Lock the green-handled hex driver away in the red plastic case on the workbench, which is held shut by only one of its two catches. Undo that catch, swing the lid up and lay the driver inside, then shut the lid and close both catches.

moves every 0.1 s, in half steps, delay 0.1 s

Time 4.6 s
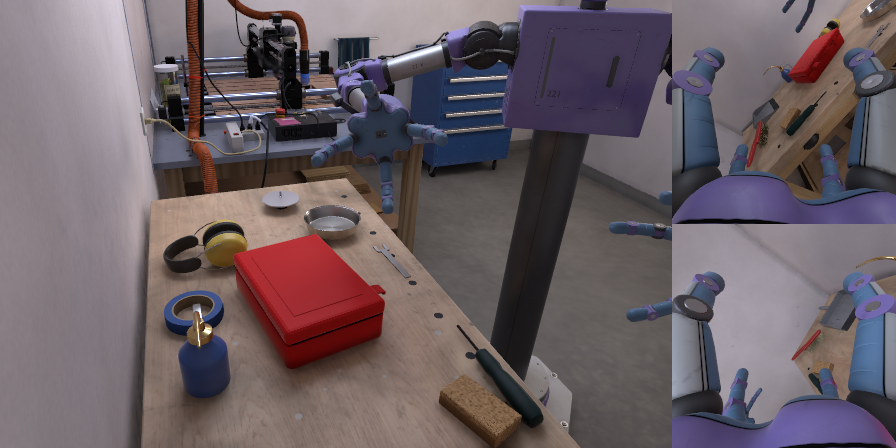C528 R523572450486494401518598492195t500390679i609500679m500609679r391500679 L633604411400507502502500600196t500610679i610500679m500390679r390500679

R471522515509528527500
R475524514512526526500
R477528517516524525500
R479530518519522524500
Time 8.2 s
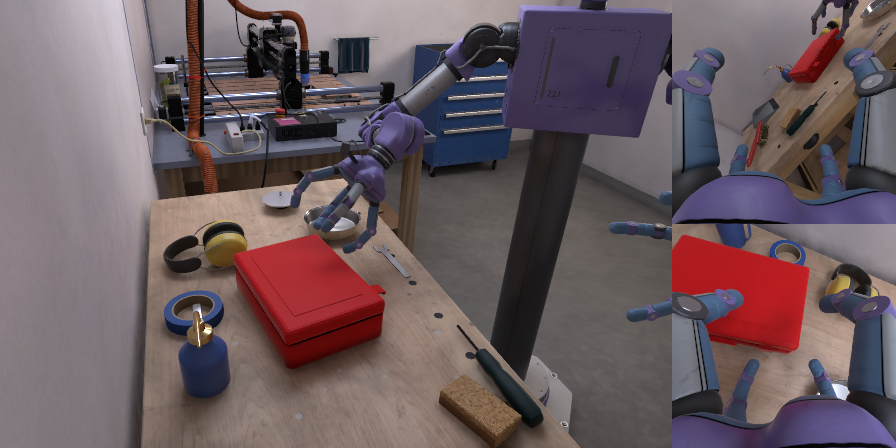C528 R499627481436565459487544589137t500417679i574500679m500574679r426500679 L633604411400507502502500600196t500610679i610500679m500390679r390500679

Rt500510500i495500500m500495500r505500500
Rt500510500i495500500m500495500r505500500
Rt500512500
Rt500502500i495500500m500495500r505500500
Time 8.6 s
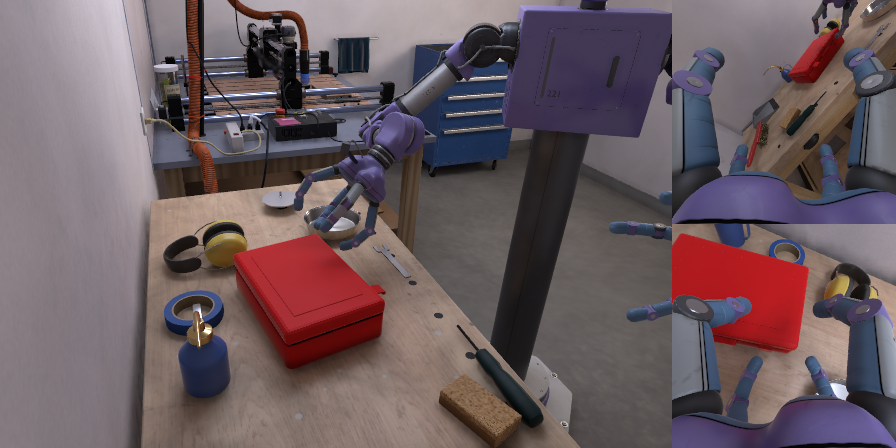C528 R499627481436565459487544589116t500430679i565500679m500565679r435500679 L633604411400507502502500600196t500610679i610500679m500390679r390500679

R500502500t500509499i483500497m500483497r517500497
R497516497499496502500t500502500i498500500m500498500r502500500
R493538495499492504500t500512499i489500498m500489498r511500498
R490550492497488503500t500500501i508500501m500508501r492500501
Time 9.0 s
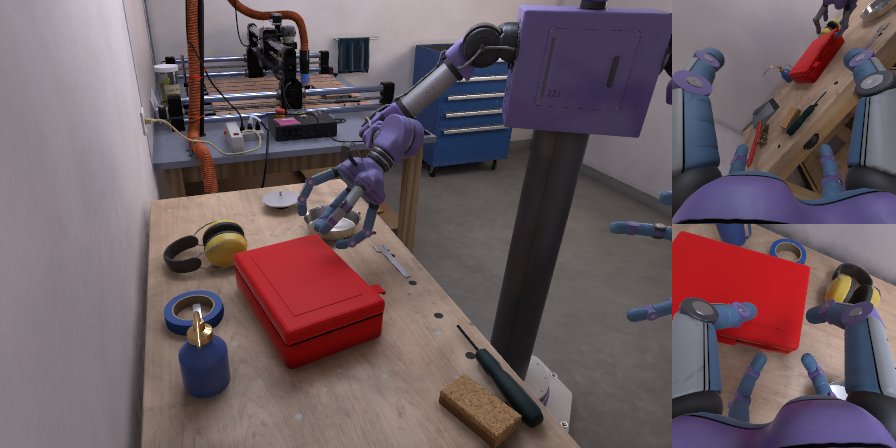C528 R498630481436564457484544588098t500438678i556500678m500556678r444500678 L633604411400507502502500600196t500610679i610500679m500390679r390500679

R490552492497488503500i507500501m500507501r493500501
R490536492497492503500
R489520494
R489510494
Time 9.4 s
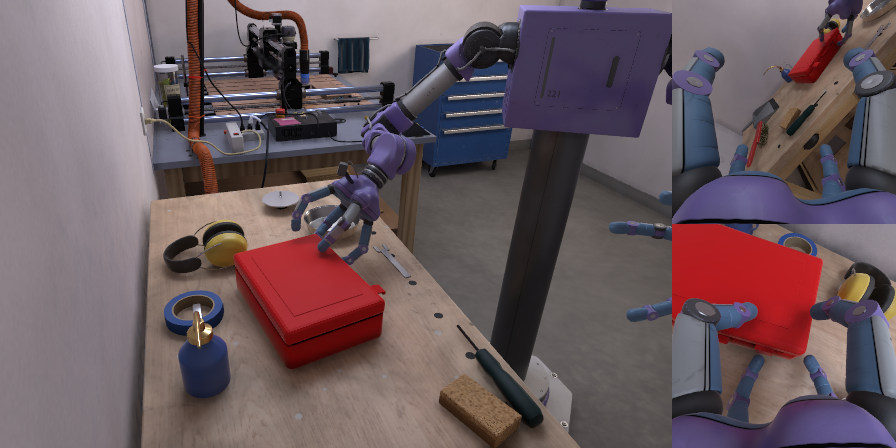C528 R496638479437562452479545587105t500437679i562500679m500562679r438500679 L633604411400507502502500600196t500610679i610500679m500390679r390500679

R489508494
R493508495
R494508498499500502500
R498512499499500504500
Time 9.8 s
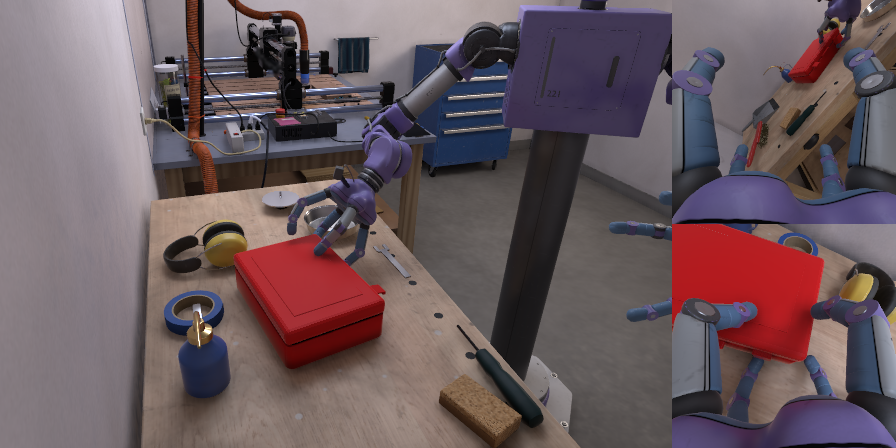C528 R494639478437561452478546586106t500437679i562500679m500562679r438500679 L633604411400507502502500600196t500610679i610500679m500390679r390500679

R498514499
R498516499501500503500
R497520501501500503500t500502499
R497520501503500503500
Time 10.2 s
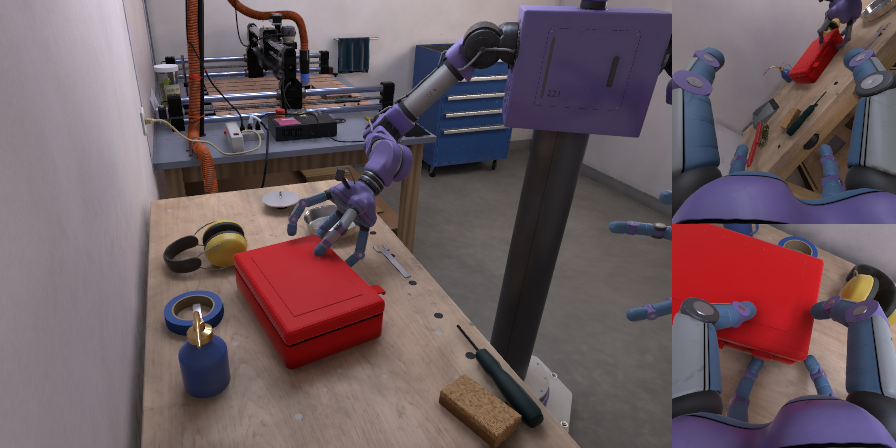C528 R494640478436558450478548585108t500435679i562500679m500562679r436500679 L633604411400507502502500600196t500610679i610500679m500390679r390500679

Rt500502500
Rt500506499i493500499m500493499r507500499
Rt500507500i492500499m500492499r509499499
Rt500506500r506499499
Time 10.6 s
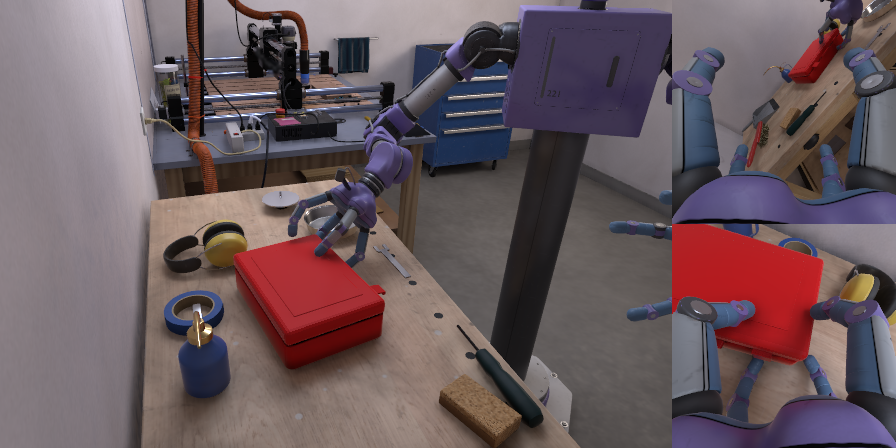C528 R494641478436558449477549584106t500434678i559500678m500559678r436501678 L633604411400507502502500600196t500610679i610500679m500390679r390500679

Rt500513502i494501502m500494502r512499501
Rt500539504i490502507m500490507r518500507
Rt500565497i485504509m499485509r524501510
Rt500586481i480504508m499479508r530500508
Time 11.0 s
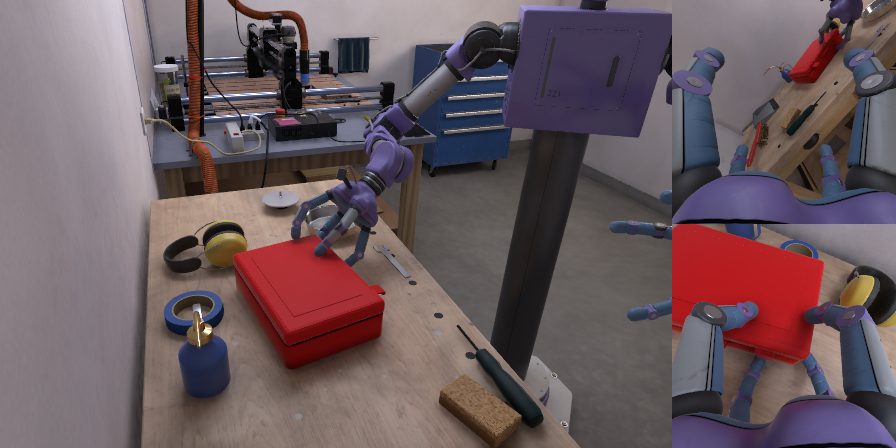C528 R495639477436557448477550583096t500441686i551501683m501556684r438505684 L634604411400507502502500600196t500610679i610500679m500390679r390500679

R486530503t500582474i490503506m498481505
Rt500578471i489502502m497474500r525495500
Rt500568475i498501500m496482499r514495500
Rt500566474i489500495m496476496r522495496
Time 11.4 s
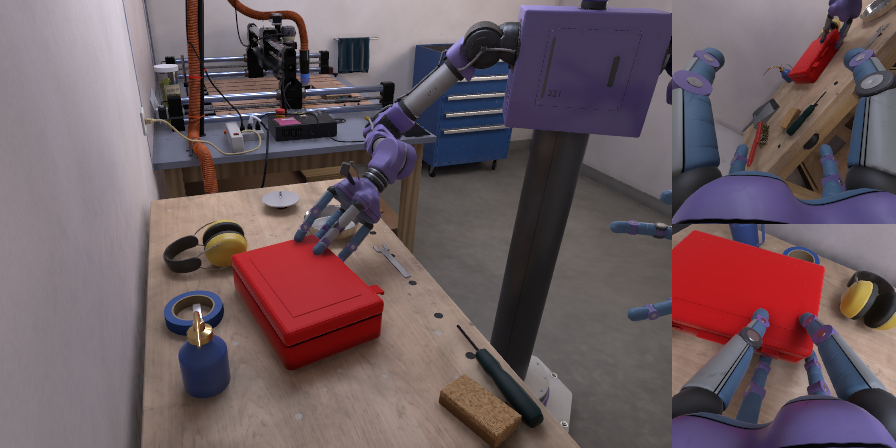C528 R497637476436556447476551583087t500455692i541505691m503562692r442513692 L634604411400507502502500600196t500610679i610500679m500390679r390500679

Rt500549485i488498484m497463483r528491485
Rt500542488i490496463m497465462r534491462
Rt500543487i498497450m496470448r526491445
Rt500541488i505499458m494473450r525489449
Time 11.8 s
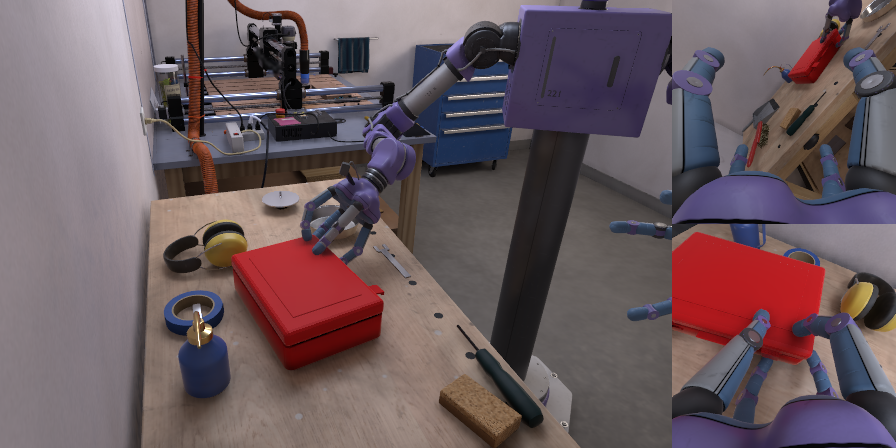C528 R496637477436554445474552582078t500455692i526501655m509553669r448514671 L634604412400507502502500600196t500610679i610500679m500390679r390500679

Rm491481464r518488462
R485538507t500543489m496484474r518487474
Rt500550484i502500497m498498491r515489483 L499502497
R486542510t500551482m499500497r505496494
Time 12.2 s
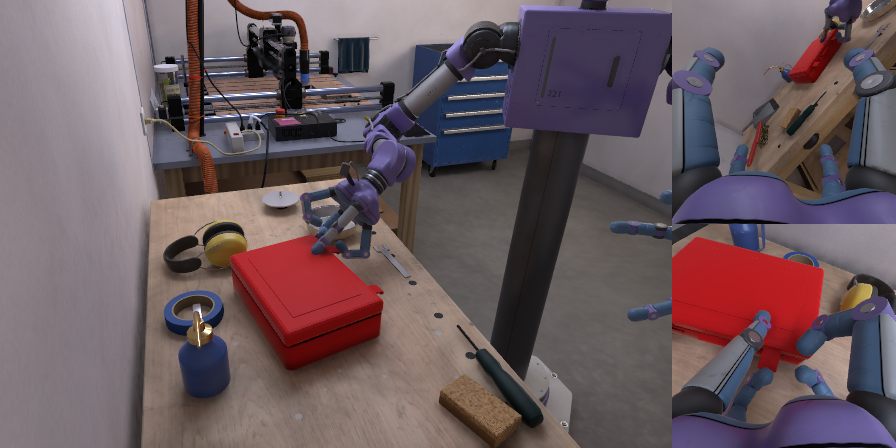C528 R496637476435553445475553581055t500460691i533500633m501534633r463502633 L634604411400507502502500600196t500610679i610500679m500390679r390500679

R490530486t500553479m499500500r502499500
R498510454t500555476r500501504 L496502499
R500488449t500552475
R499470461t500542476
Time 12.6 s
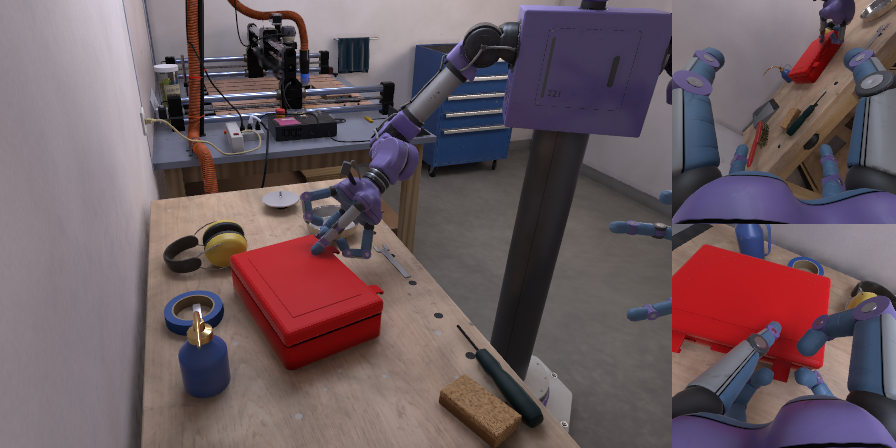C528 R497633469436555447475551583028t500487685i534500632m500534632r466500631 L634604411400507502502500600196t500610679i610500679m500390679r390500679

R506466485503508491500t500533476
R517464500488514485500t500510492 L500498500
R523472506481518482500t500490508
R524478505479518482500t500482515
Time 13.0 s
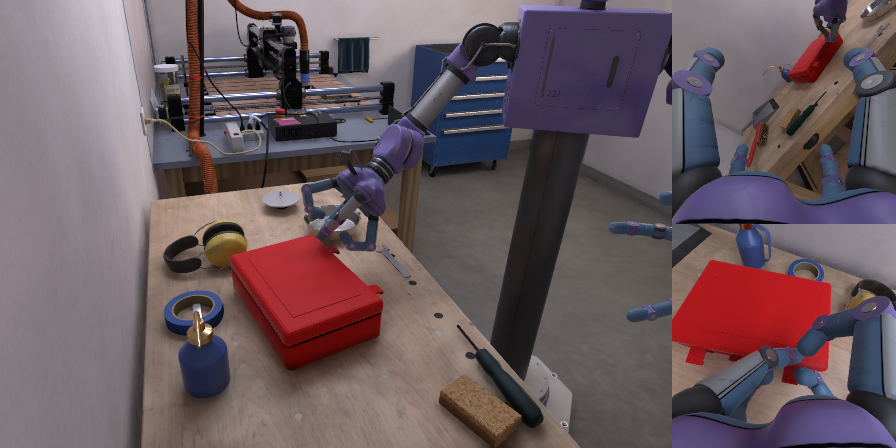C528 R499627466436559450485554583000t500524661i534500632m500534632r466500632 L633604411400507502502500600196t500610679i610500679m500390679r390500679

R527482497477518481500t500484512
R528486489477518481500t500487508
R530492481477518481500
R529492479477518481500
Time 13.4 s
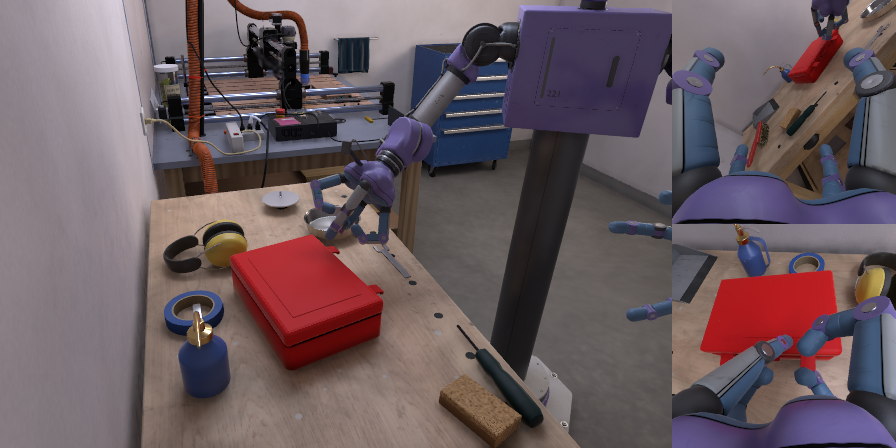C528 R504623465438559448504568573012t500503677i534500632m500534632r466500632 L633604411400507502502500600196t500610679i610500679m500390679r390500679

R529492479477518481500t500498501
R529492479477516481500
R531494479477516481500
R531492479477518483500 L502500501
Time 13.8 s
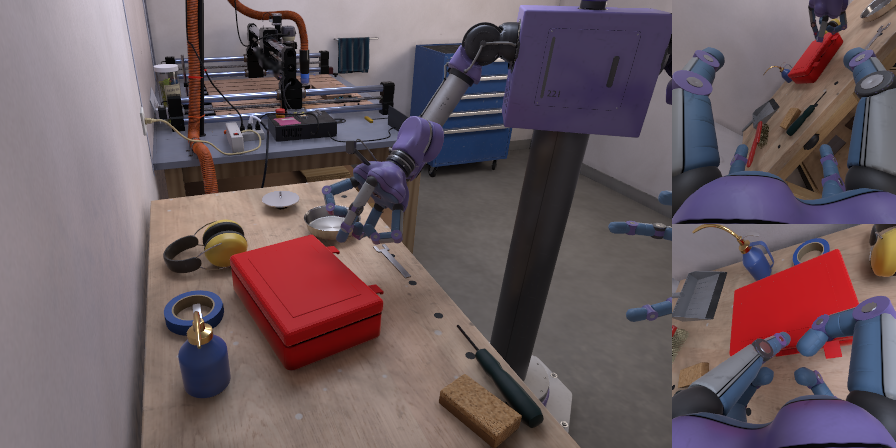C528 R511622460440559446523578559015t500500679i534500632m500534632r466500632 L633604411400507502502500600196t500610679i610500679m500390679r390500679

R529494479477518481500
R528494481477516481500
R519496488483512487500
hold
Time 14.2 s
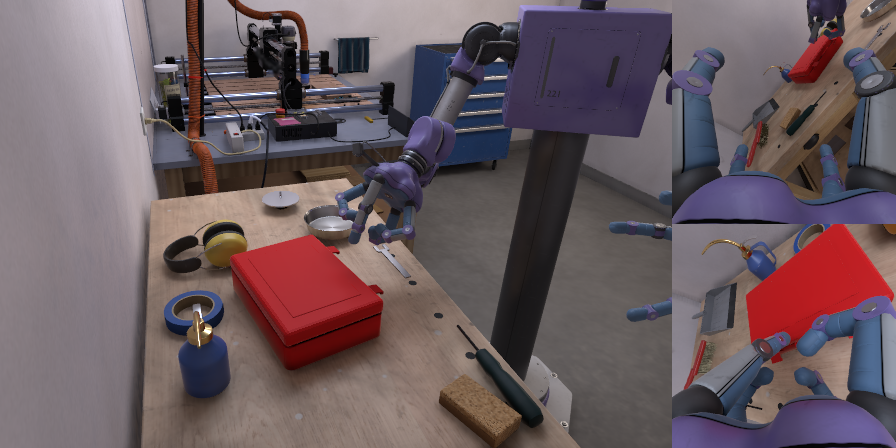C528 R517620456441558444541582541015t500500679i534500632m500534632r466500632 L633604411400507502502500600196t500610679i610500679m500390679r390500679

R501498498
hold
hold
Rt500489505i503500510m500503510r497500510
Rt500456512i519500533m500518533r481500533
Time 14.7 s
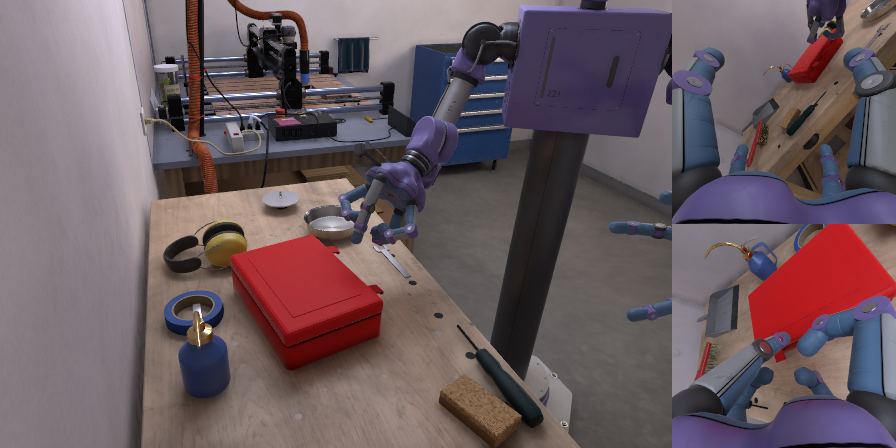C528 R517620456440557444542582540015t500499679i534500632m500534632r466500632 L633604411400507502502500600196t500610679i610500679m500390679r390500679

Rt500419508i550500546m500549546r450500545
Rt500409495i562500535m500562535r438500534
Rt500439490i555500514m500555514r446500514
Ri530500500m500530500
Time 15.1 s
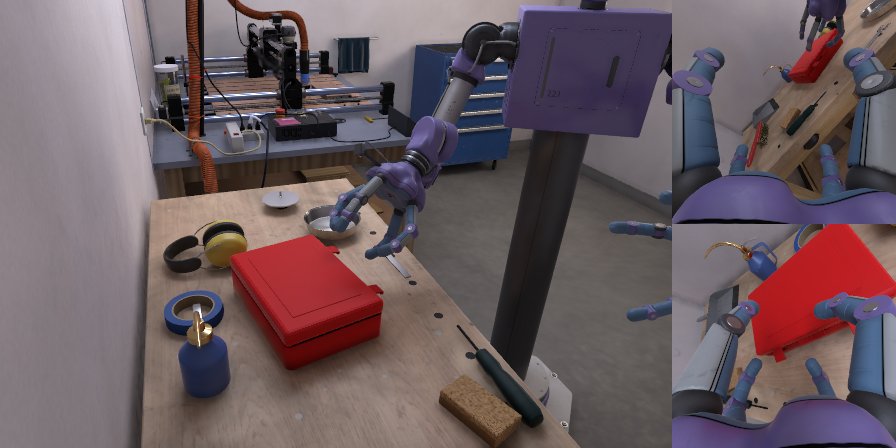C528 R517620456440557444541582540136t500422689i578500679m500578679r421500678 L633604411400507502502500600196t500610679i610500679m500390679r390500679

Rt500489495i513500498m500513498r487500498
Rt500493497m500505499
hold
Rr499500500
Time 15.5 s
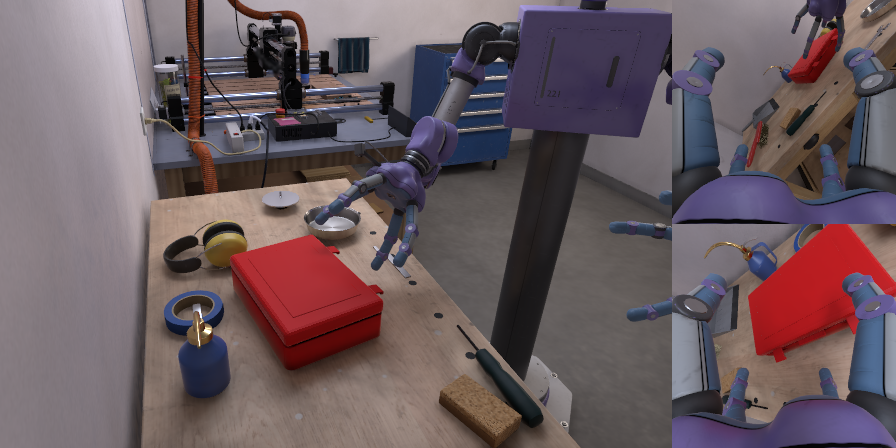C528 R517620456440557444541582540195t500391679i609500679m500609679r391500679 L633604411400507502502500600196t500610679i610500679m500390679r390500679

Rt500503500i498500500m500498500r503500500
R493506495t500514500i488500500m500488500r513500500
R484512492500498500500
R476516489t500510500i489500500m500490500r511500500
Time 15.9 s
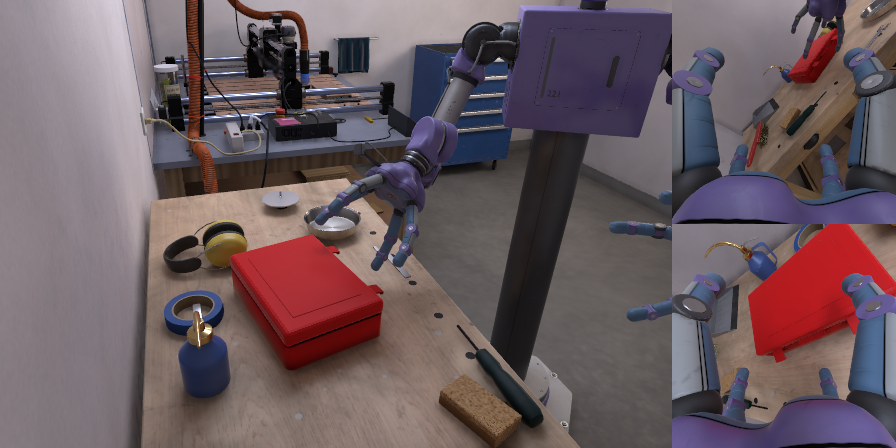C528 R517620455440557444542582540191t500395679i605500679m500606679r396500679 L633604411400507502502500600196t500610679i610500679m500390679r390500679

R474516488500498500500t500506500i491500500m500490500
R477516487t500505500i496500500m500496500r505500500
R477516487500498500500t500505500i496500500m500497500r505500500
R478514490t500496500m500499500r502500500
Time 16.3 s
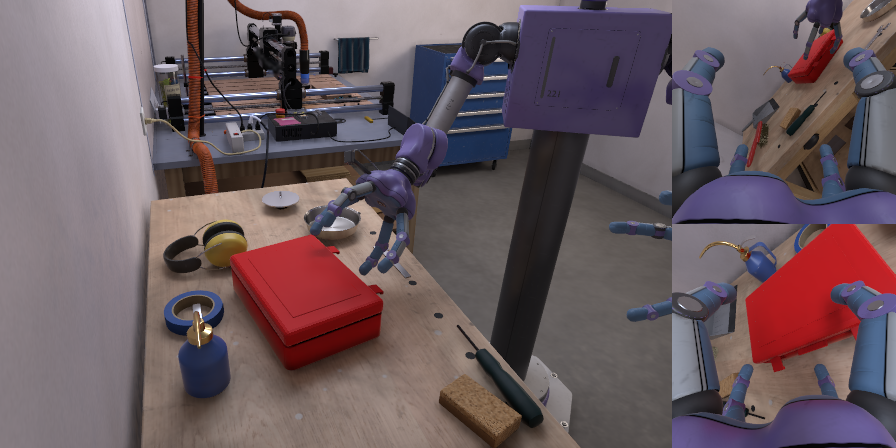C528 R512624453441558443541582540166t500407679i592500679m500592679r407500679 L633604411400507502502500600196t500610679i610500679m500390679r390500679

R478512490498498499500t500504501i485500501m500485501r514500501
R481506489t500502500i499500500m500497500r501500500
R482502491t500511501i487500501m500487501r515500501
R488494493t500500499i506500499m500506499r494500499
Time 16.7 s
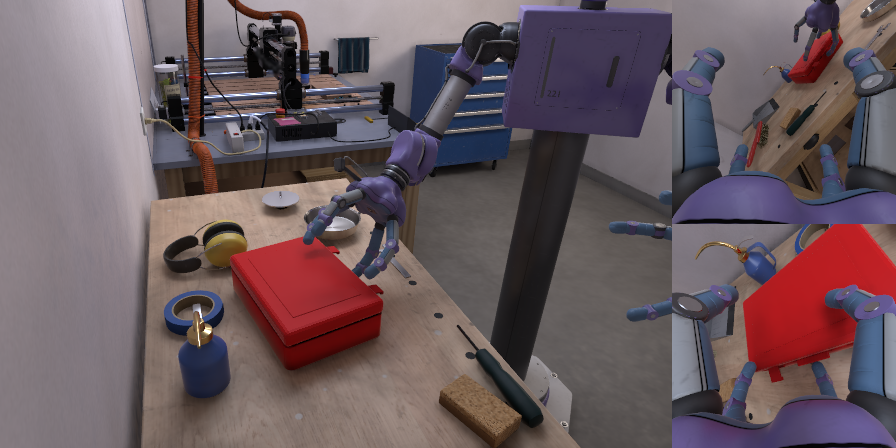C528 R507626450442557442541582540155t500410680i584500680m500584680r416500680 L633604411400507502502500600196t500610679i610500679m500390679r390500679

R491488495m500505499
R495472496m500507499r491500499
R496456499m501503499
R494436498 L500500500
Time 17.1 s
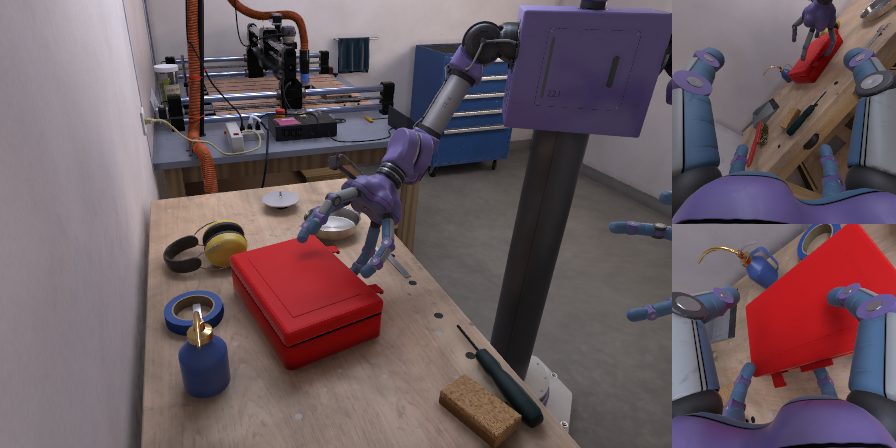C528 R505624449442557442541582540160t500410679i588500679m499591679r411500679 L633604411400507502502500600196t500610679i610500679m500390679r390500679

R489424494
R483418489
R477418487m501497500
R472422483
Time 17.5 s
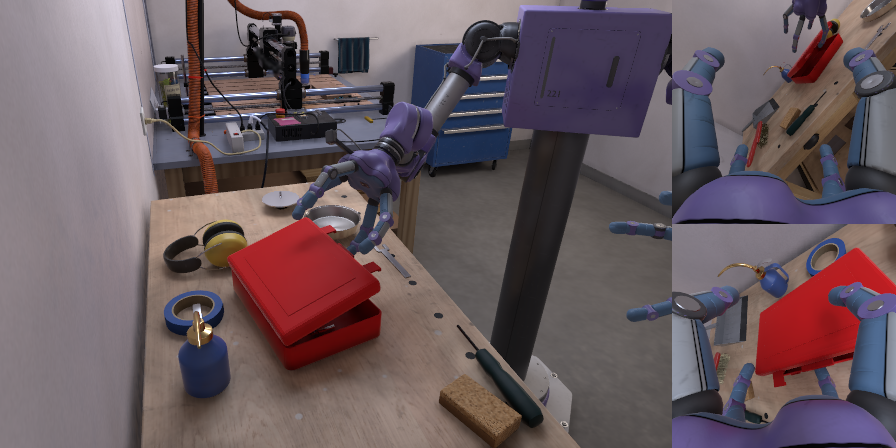C528 R503609448442557442541582540163t500410679i589500679m500593678r411500679 L633604411400507502502500600196t500610679i610500679m500390679r390500679

R466424481m500496500
R461428477
R456432475m500496501
R451438471
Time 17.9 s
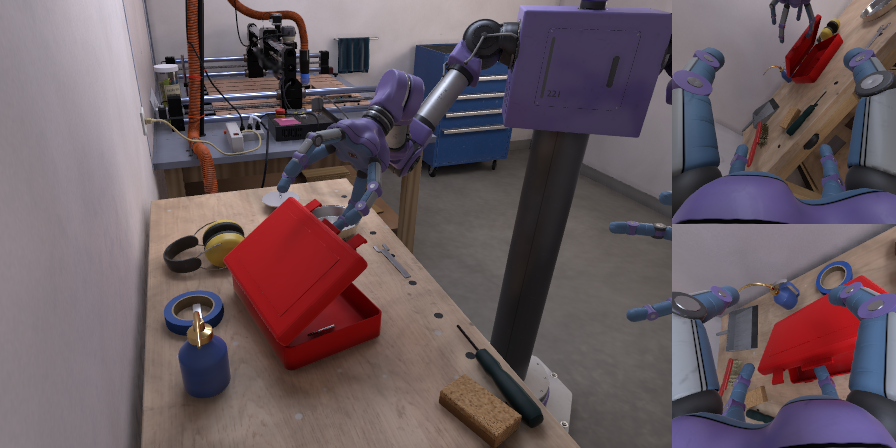C528 R495591443442557442541582540161t500410679i589500679m500591678r410500679 L633604411400507502502500600196t500610679i610500679m500390679r390500679

R447442470
R444448467
R440454465
R437460464
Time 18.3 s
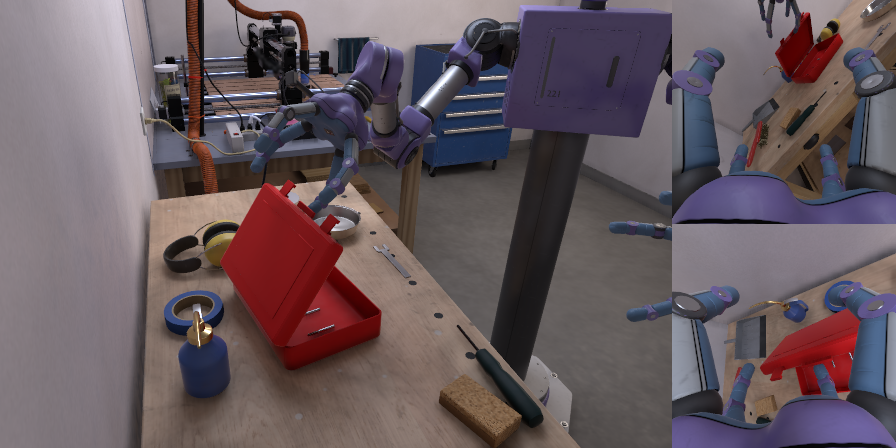C528 R483579436442558442541582541160t500410679i589500679m500590679r410500679 L633604411400507502502500600196t500610679i610500679m500390679r390500679

R433466462
R432474460499500502500
R432480460
R451488471
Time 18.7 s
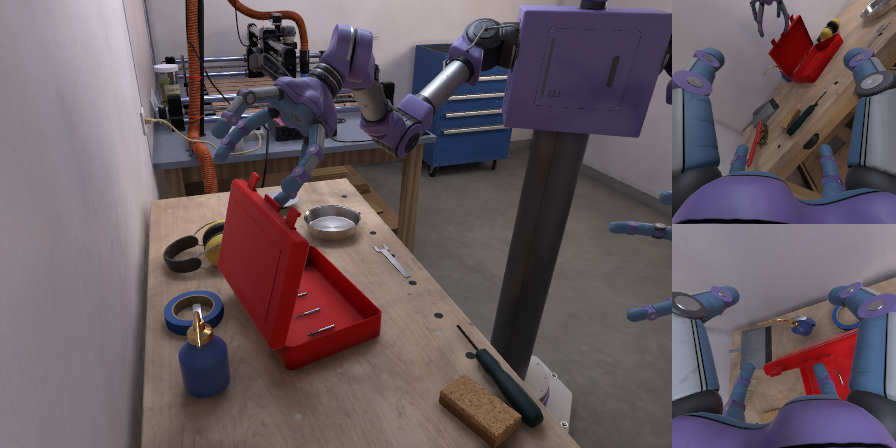C528 R471573429443558442541581541159t500410679i589500679m500589679r410500679 L633604411400507502502500600196t500610679i610500679m500390679r390500679

R479496488m500501500
hold
hold
hold
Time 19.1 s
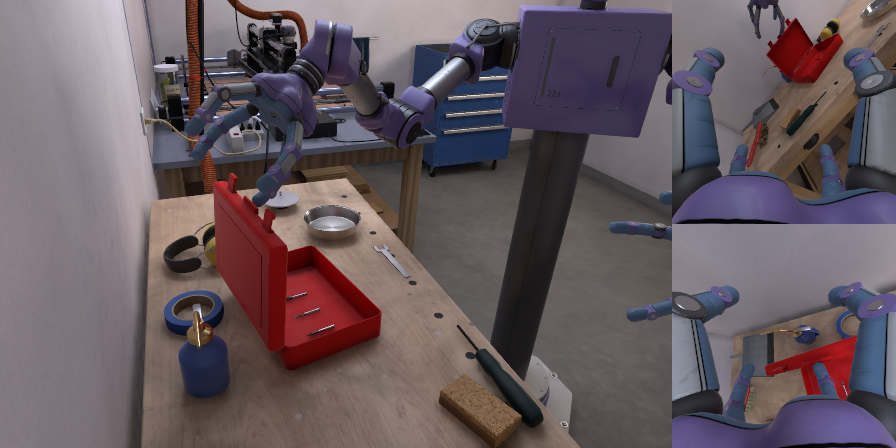C528 R464571426442558442541582541159t500410679i589500679m500589679r410500679 L633604411400507502502500600196t500610679i610500679m500390679r390500679

R541512487505498498500t500503500i498500500m500498500r502500500
R581522477511496493500t500512500i488500500m500489500r512500500
R603526470514494492500t500512500m500489500
R600528473514494492500t500509500i488500500m500489500r512500500
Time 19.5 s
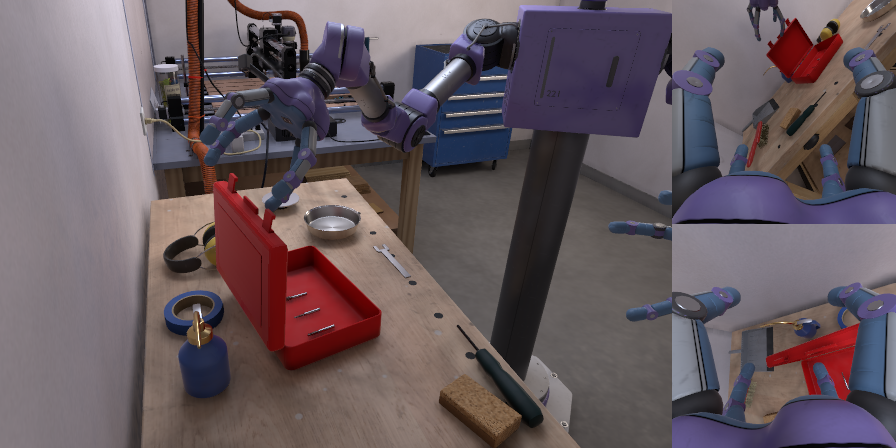C528 R472574423444561443542579544152t500414679i586500679m500586679r414500679 L633604411400507502502500600196t500610679i610500679m500390679r390500679

R595536469514494490500t500504500i488500500m500488500r512500500
R590542463515494488500t500503500i488500500m500488500r512500500
R584548458517492487500t500505500i488500500m500488500r512500500
R578554456517490487500t500507500i488500500m500488500r512500500 L500500500
